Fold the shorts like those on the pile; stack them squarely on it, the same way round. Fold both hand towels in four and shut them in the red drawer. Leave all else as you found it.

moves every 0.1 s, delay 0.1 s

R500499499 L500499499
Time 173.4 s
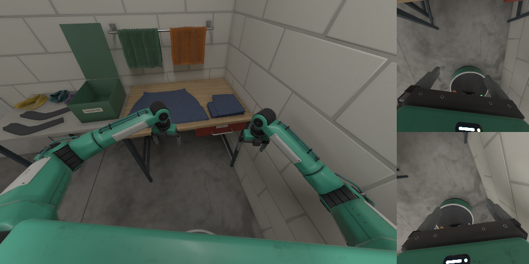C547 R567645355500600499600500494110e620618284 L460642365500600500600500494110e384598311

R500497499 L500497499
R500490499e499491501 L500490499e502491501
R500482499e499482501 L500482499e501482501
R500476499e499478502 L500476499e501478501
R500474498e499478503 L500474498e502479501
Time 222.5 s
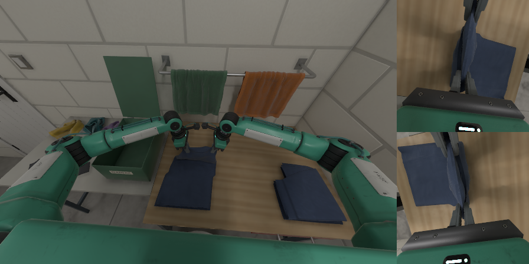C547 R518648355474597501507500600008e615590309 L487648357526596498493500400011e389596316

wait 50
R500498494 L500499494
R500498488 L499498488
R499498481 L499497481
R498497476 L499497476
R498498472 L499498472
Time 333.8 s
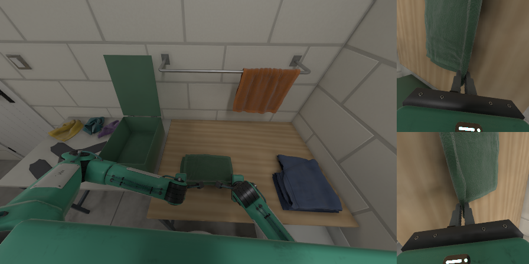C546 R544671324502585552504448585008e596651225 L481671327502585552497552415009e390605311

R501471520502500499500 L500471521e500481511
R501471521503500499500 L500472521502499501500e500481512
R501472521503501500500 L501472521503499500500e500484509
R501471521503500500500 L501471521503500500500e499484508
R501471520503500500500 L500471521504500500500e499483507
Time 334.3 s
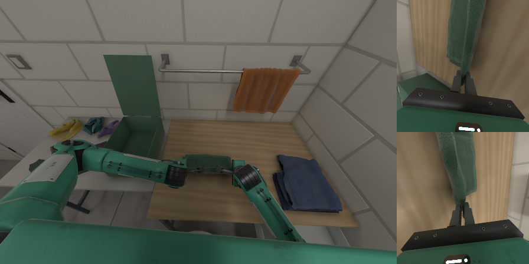C547 R545657335502583556504444583008e593652236 L482657337502583555497555417009e390598315

R501471520503500500500 L501472520504500500500
R502471521504500500500 L501471520504500500500
R502472520504500500500 L501472521503500500500
R501472520504500499500 L501472521503500500500
R501473521503500499500 L501472521504500500500
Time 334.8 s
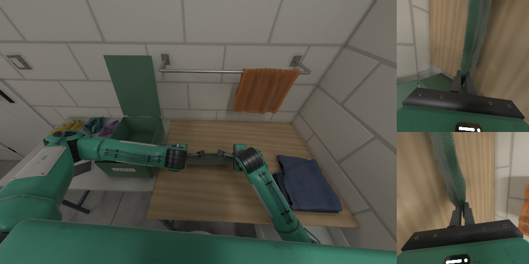C547 R545640348502579561503439579008e590649255 L482640350502579561497561421009e389588320

R501474522503500500500 L500474522504500500500
R502475523504501500500 L500476523504500500500
R502477523504501500500e493493525 L501477524504500500500e501485506
R502478524503500500500e493493525 L502479524503500500500e502485506
R502479526503500500500 L502479526503500500500
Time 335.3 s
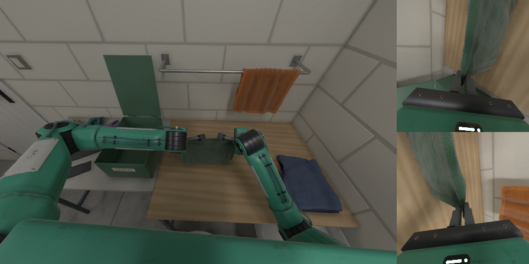C547 R546628360503575566504434575008e588646267 L483628362502575566497566425009e389581322

R502480529503500500500 L501480529503500500500
R502482529503500500500 L501482529503500500500
R502487530503500500500 L501487530503500500500
R502492530503500500500 L501492530
R502496531 L501496531502500500500
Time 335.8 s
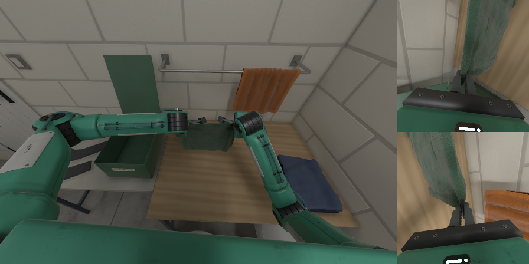C547 R546618376503572569503431572008e586640281 L483619378502572569497569428009e391576324

R503499531 L502499532e508497505
R503501528 L501501529e509498505
R502502525 L501502524e507499504
R501501518 L500502517e506500503
R501501512 L500502512
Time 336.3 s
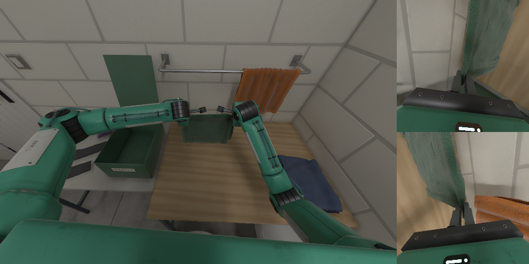C547 R547618393503571570503430571008e583634289 L484618395502571570497570429009e395574326

R501501505 L500501506
hold
hold
hold
hold
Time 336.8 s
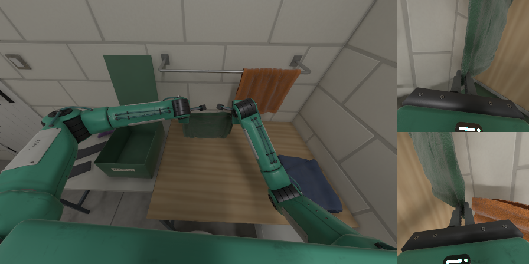C547 R547619396503571570503430571008e583633291 L484619399502571570497571429009e396574327

hold
hold
hold
hold
hold
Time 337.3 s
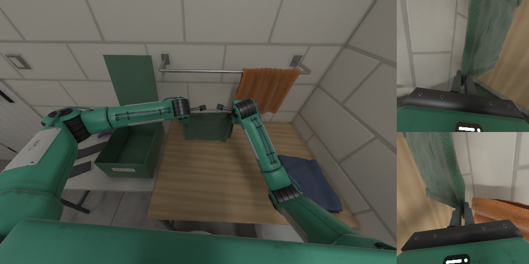C547 R547619396503571570503430571008e583633291 L484619399502571570497570429009e396574327

hold
hold
hold
hold
hold
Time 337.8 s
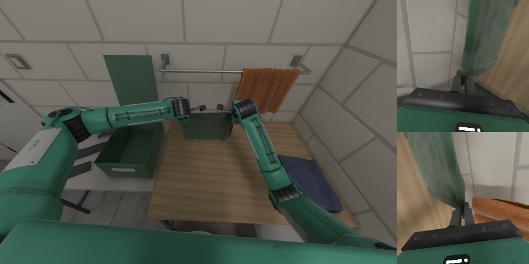C547 R547619396503571570503430571008e583633291 L484619399502571570497570429009e396574327

hold
hold
hold
hold
hold
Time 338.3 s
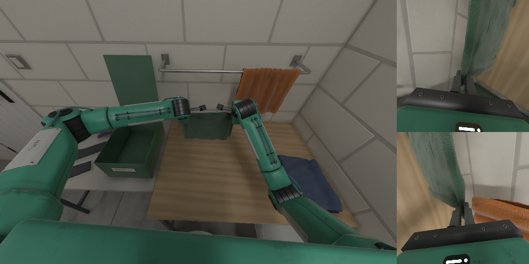C547 R547619396503571570503430571008e583633291 L484619399502571570497570429009e396574327

hold
hold
hold
hold
hold
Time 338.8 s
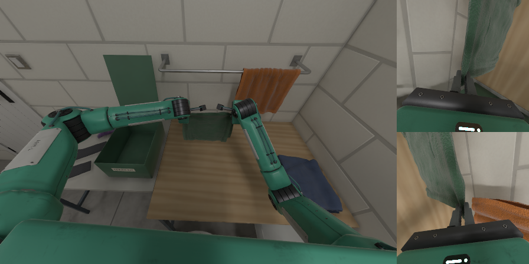C547 R547619396503571570503430571008e583633291 L484619399502571570497570429009e396574327

R501502496 L500502495
R500505492 L500506491
R500509487500500499500 L500509487
R500511483e500511485 L499511483500500499500
R500511479 L499511479
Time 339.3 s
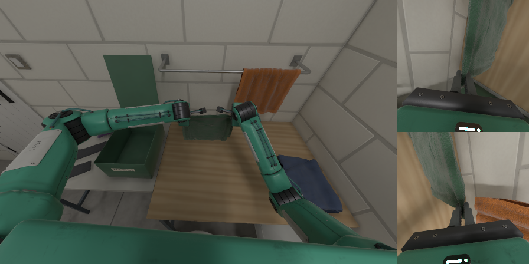C547 R547622392503571570503430571008e584636286 L484622395502571570497570429009e394577325

R499511476 L499511476
R499510475 L499509475
R500509473499500500500 L499507473499500500500
R500508472 L499507472e496503497
R499507473499500500500 L499507473499500501500
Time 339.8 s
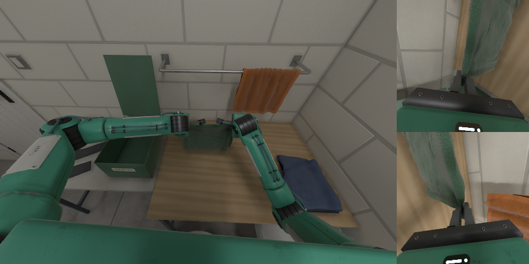C547 R546628379503572570503430571008e586643275 L484628381503571570498570429009e391580323

R499508473 L499508473498500501500
R499510474498500500500 L499510473498499500500
R499511473497500500500 L499511473498499500500
R499511474498500500500 L499511474498500500500
R500513475498500500500 L499512475498500500500
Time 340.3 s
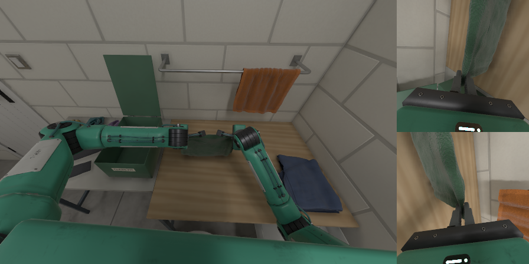C547 R546633366503573568503432573008e588646267 L483633368502573568498568427009e390584321

R500514477498500500500 L499514477498500500500
R500514480498500500500e500506481 L499514480498500500500
R500513483498500500500 L499514483498500501500
R500511487498500500500 L499511487498500501500
R500508491 L500507491
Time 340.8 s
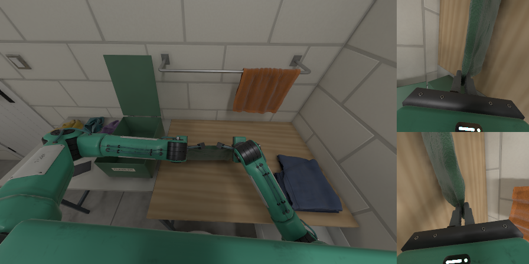C547 R545641355503576565503435576008e590649256 L483641357502576565498565424009e389589319

L500503495
hold
hold
hold
hold
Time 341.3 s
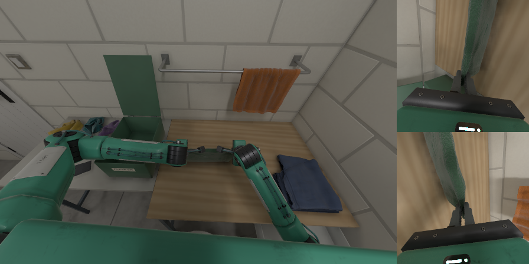C547 R545643353503576564503436576008e590650253 L483643355502577564497564423009e389591319

hold
hold
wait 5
R500502496 L500502496e500498501
R500506493499500500500 L500505493499500500500
R500510489498500500500 L500509489
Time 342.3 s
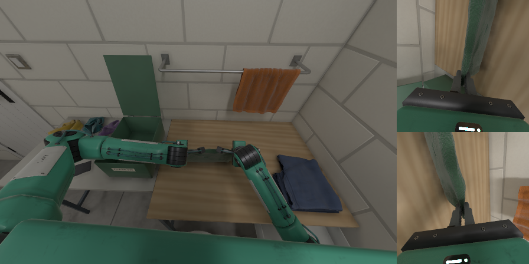C547 R545644352503577564503436577008e590650253 L483644354502577564497564423009e389590319

R500513486 L499513487498500500500
R500516484498500500500 L499515484498500500500
R500518482497501500500 L499517482498500500500
R499518481 L499518481498500500500
R499518481498500500500 L499519481497500500500
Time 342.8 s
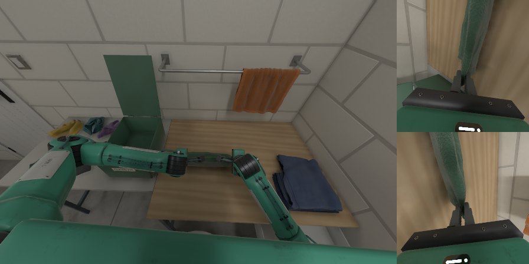C547 R545653344503579561503439579008e592651245 L482652346502579561497561421009e389595317

R500518481497500500500 L499518481497500500500
R499518481497500500500 L499518481497501500500
R499518481497500500500 L499518480
R500518481497500500500 L499518480498500500500e503509496
R500518480498500500500 L500517480497500501500
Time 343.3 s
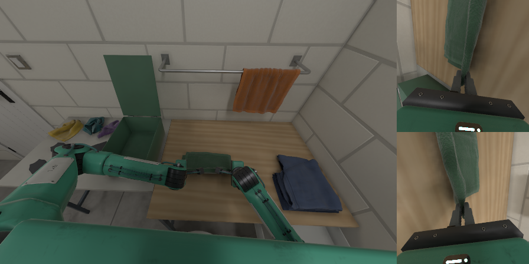C546 R544664333503583556503444583008e595651232 L482664335503582557497557418009e390602313

R500518480498500500500 L500517481497500501500
R499517480497500500500e500499481 L499517481497500500500
R499517480497500500500e500499482 L498517480497500500500
R499518480497500500500e502498482 L498517480497500500500
R500517481497500500500 L499517480498500500500
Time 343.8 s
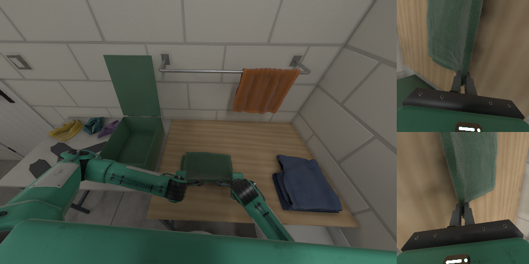C546 R544673323503585553503447585008e595651223 L482673326502585552497552415009e390607310

R500516483 L500516482498500500500
R499514485499500500500 L500514485
R499510488 L500510489499500500500
R500506493499500500500 L500506492
R500503496 L500503495
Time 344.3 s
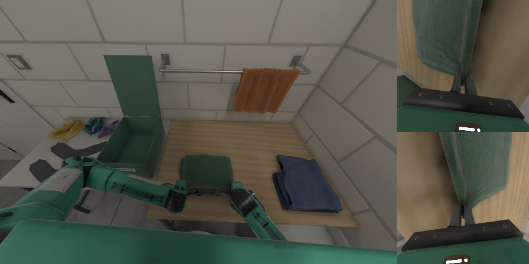C546 R544681316503586550503450586008e597649215 L481681318502587550497550413009e391612307

L500500498
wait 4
R499500500 L499500500
hold
hold
hold
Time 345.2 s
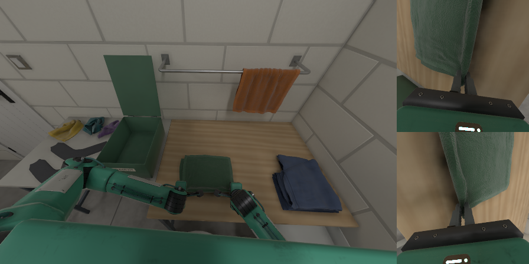C546 R543682315503587550503450587008e597649214 L481682318502587550497550413009e391613306

R500499499500500500522 L499499499500500500521
hold
hold
hold
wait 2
R500498496 L501498496
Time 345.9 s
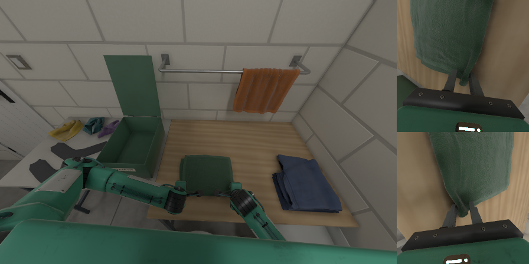C546 R543682315503587550503450587030e597649214 L481682318502587550497550413030e391613306

R500497491 L501497491
R500495487501500501500 L501495487
R500492486 L501492486
R500489488499499500500 L500488488499500501500e502499503
R499486491497499500500 L500485491497500501500e501495505
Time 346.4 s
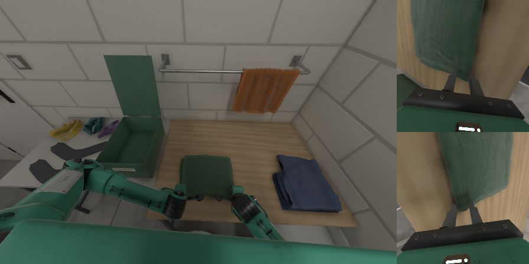C546 R543679310502587550504450586030e598648211 L481679313502587550497550413030e391614306

R499482494496500500500 L500482494496500500500e500493505
R500479495496501500500 L499480495497499500500e499493505
R500478495497500500500 L499479496497500500500
R500479496497500500500 L500479497497500500500
R500484498 L500483498498500501500
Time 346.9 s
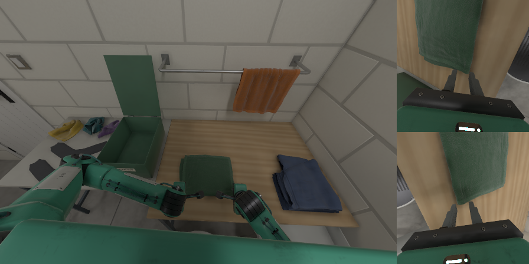C546 R543668307501590544503456590030e597649213 L481668310502590544496544410030e391611308

R500488499499500500500 L501488498
R500493499499500500500 L500493499499500500500
hold
hold
hold
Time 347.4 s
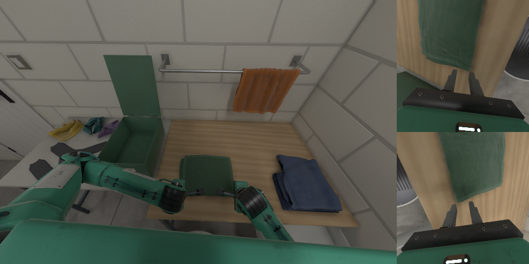C546 R543664307502591542503457590030e596650216 L481664310502591542496542409030e391609309

Re507498506
Re523493517
Re534489527
Re536487530
R500499499e534485531
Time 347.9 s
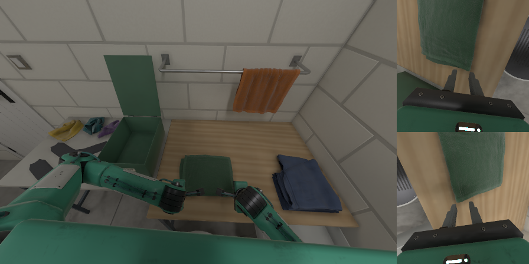C546 R543664307502590543503457590030e608646226 L481664310502591542496542409030e391609309

Re531483531
Re528482530
Re525481531
Re523480531
Re520480530
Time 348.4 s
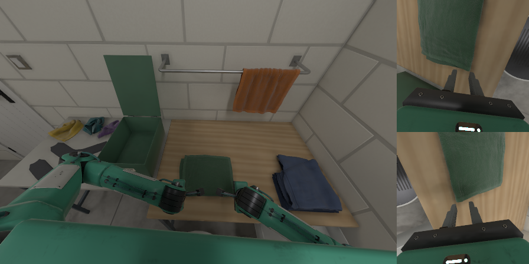C546 R543664307502590543503457590030e621638240 L481664309502591542496542409030e391609309

Re518479530
Re516478530
Re515478530
Re512478529
R499499500500500501500e510478528
